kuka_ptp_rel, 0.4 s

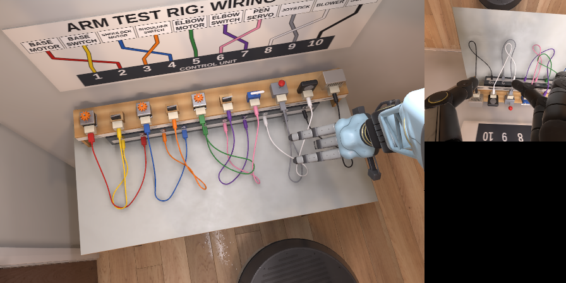R joints -30 35 -44 139 -94 -23 7, 533 -65 277, 21 -2 -98, 10 100 0, 70, tips 0 -47 175, 30 122 159, 0 46 177, -30 123 159. Torso joints 765. Base. Camera 362 338 1157, 28 -8 -96, -27 -96 0

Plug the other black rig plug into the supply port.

END
